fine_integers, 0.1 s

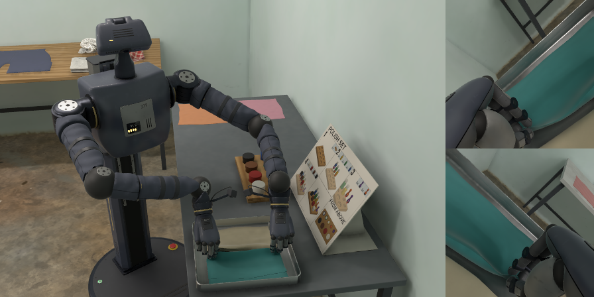R 578 -4 35, 3 -2 -100, 92 -38 3, 0, tips 16 29 123, 21 43 123, 5 41 122, -10 43 56, -22 42 51. L 678 171 36, 3 -2 -100, -81 59 -4, 0, tips 16 -29 123, 22 -43 123, 5 -39 121, -10 -43 56, -22 -42 51. Base. Camera 1492 -609 1070, -70 50 -50, 58 81 -1
57804,-384,3544,25861,17262,170,0,1574,2937,12287,2126,4285,12298,470,4069,12170,-1005,4337,5586,-2192,4166,5076,67796,17105,3576,-14134,27858,-511,0,1613,-2916,12292,2190,-4265,12283,476,-3944,12138,-1011,-4278,5590,-2186,-4210,5087,0,0,0

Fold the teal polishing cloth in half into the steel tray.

57566,-213,3426,25808,17225,259,0,1650,4302,11872,1990,3816,12026,509,3747,11967,-982,4365,5548,-2121,4082,5143,67656,17252,3454,-14103,27799,-598,0,1622,-3983,11992,1991,-3783,12054,532,-3734,11971,-1060,-4232,5643,-2118,-4125,5161,1,0,1
